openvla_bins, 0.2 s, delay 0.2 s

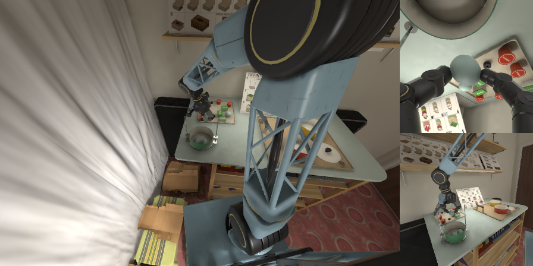R 38 -106 818, 28 41 87, -69 -55 48, 38, tips 0 -32 176, 30 118 162, 0 29 178, -30 119 160. Base. Camera 697, 0 -67 -74

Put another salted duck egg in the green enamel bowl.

127 148 137 128 128 127 38 128 128 128 128 128 128 128 128 128 128 128 128 128 128 128
